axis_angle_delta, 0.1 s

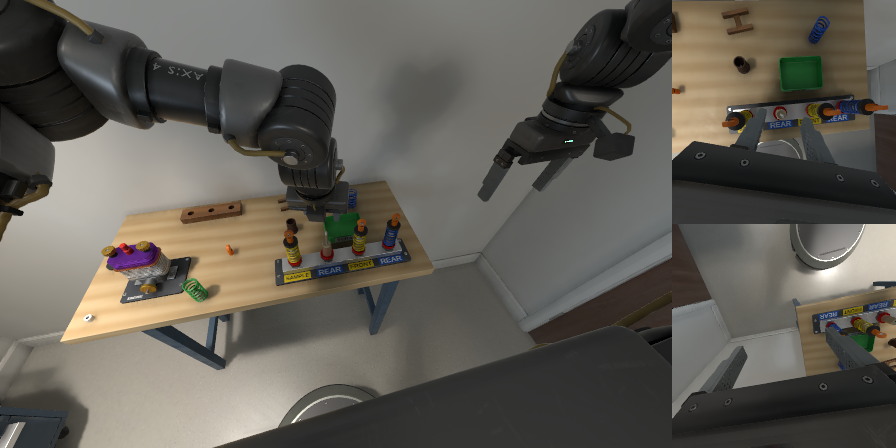R 374 -416 304, 0 0 -100, 0 100 0, 110. L 488 -77 201, 37 -13 -92, -33 -94 0, 49. Base. Camera 126 -19 584, 64 -15 -75, -23 -97 0

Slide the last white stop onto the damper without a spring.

right position: 0.1 0.1 0.0
left position: -0.1 3.7 1.5; rotation: 0.23 0.92 0.31 1.6; gripper: 3.2
base: 0.0 0.0 0.0
